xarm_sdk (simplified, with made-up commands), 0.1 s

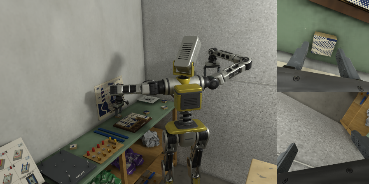R 313 -344 369, 0 0 -100, 0 100 0, 110. L 427 501 38, 9 13 -99, -82 57 0, 56. Base. Camera -1419 471 920, 93 -9 -35, -11 -99 -6
right.set_servo_cartesian([313.0, -343.9, 369.1, -180.0, 0.0, 179.9])
right.set_gripper_position(850)
left.set_servo_cartesian([427.3, 501.1, 38.2, 179.9, 8.8, -125.1])
left.set_gripper_position(432)
base.move(0.0, 0.0, 0.0)

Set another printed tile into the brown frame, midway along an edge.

right.set_servo_cartesian([312.9, -343.9, 369.2, -180.0, 0.0, 179.9])
left.set_servo_cartesian([427.3, 501.1, 26.2, 179.9, 8.8, -125.1])
